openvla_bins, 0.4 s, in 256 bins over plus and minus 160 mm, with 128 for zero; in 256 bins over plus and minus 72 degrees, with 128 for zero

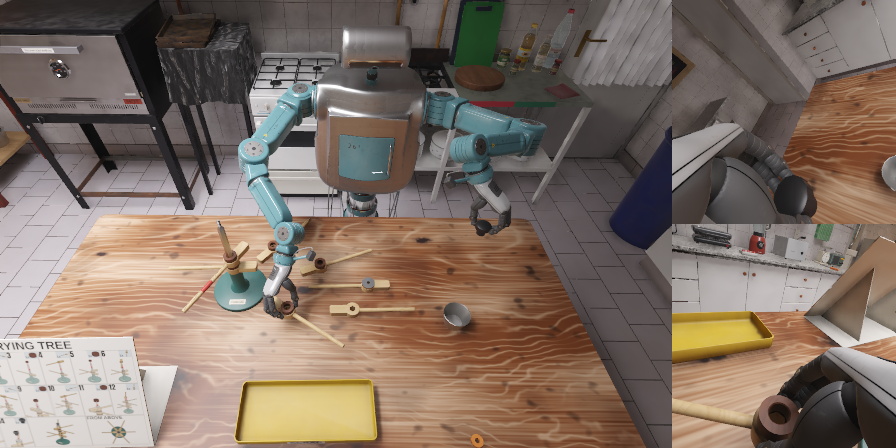R -143 248 1019, 31 86 41, -76 48 -44, 37, tips 15 20 125, 21 72 126, 4 71 125. L 400 4 945, 0 69 72, -81 -43 40, 33, tips 16 -22 124, 21 -70 125, 4 -68 125. Base. Camera 979, 0 -69 -73

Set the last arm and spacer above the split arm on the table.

132 152 150 127 127 127 57 128 128 128 128 128 128 128 128 128 128 128 128 128 128 128 46 127 127 128 128 128 128 128 128 128 128 128 128
